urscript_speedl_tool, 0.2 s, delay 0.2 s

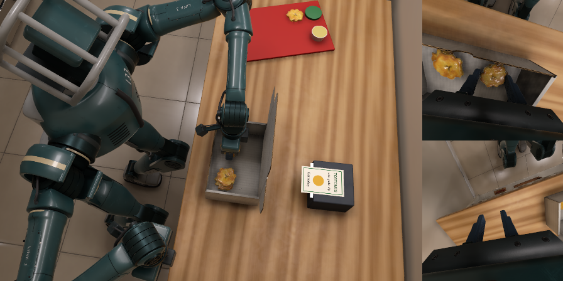R -119 928 120, 1 100 0, 28 0 96, 35. L 57 1071 459, 0 100 1, 13 -1 99, 54. Base. Camera 1098, 0 91 41, 100 0 0

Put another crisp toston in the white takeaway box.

speedl(in_tool([0.000, 0.000, 0.000, 0.00, 0.00, 0.00]), a=5) # right
rq_move(175) # right
speedl(in_tool([0.000, 0.000, 0.000, 0.00, 0.00, 0.00]), a=5) # left
rq_move(85) # left
set_base([0.000, 0.000, 0.00])
